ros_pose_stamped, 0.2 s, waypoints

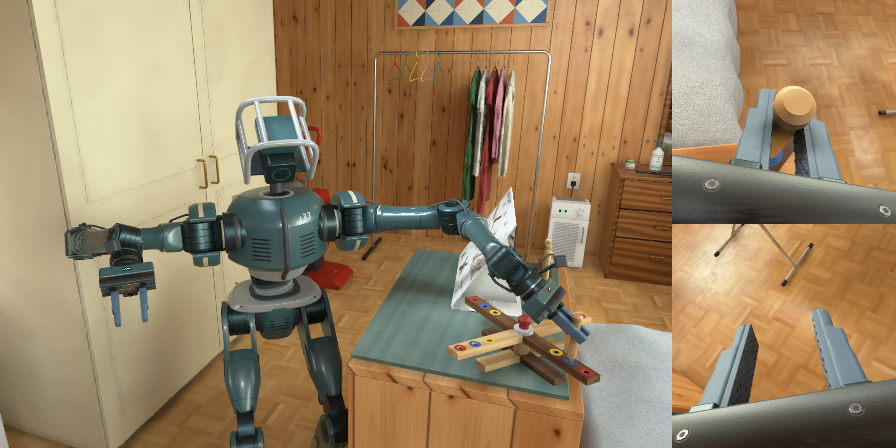R 415 -379 1024, 81 7 -58, 8 -100 0, 41. L 695 513 990, 65 50 -57, 61 -79 0, 16. Base. Camera 1465 -226 1544, -91 26 -31, 27 96 -1
right_pose: {position: {x: 0.4150, y: -0.3785, z: 1.0237}, orientation: {x: -0.887, y: -0.036, z: -0.459, w: 0.019}}
right_gripper: {position: 0.0413}
left_pose: {position: {x: 0.6945, y: 0.5129, z: 0.9896}, orientation: {x: -0.840, y: -0.286, z: -0.437, w: 0.149}}
left_gripper: {position: 0.0156}
base: {forward: 0.0000, left: 0.0000, turn_left: 0.000}

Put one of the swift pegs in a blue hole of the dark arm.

left_pose: {position: {x: 0.6945, y: 0.5128, z: 0.9876}, orientation: {x: -0.840, y: -0.286, z: -0.437, w: 0.149}}
left_gripper: {position: 0.0145}
base: {forward: -0.0001, left: 0.0001, turn_left: 0.000}
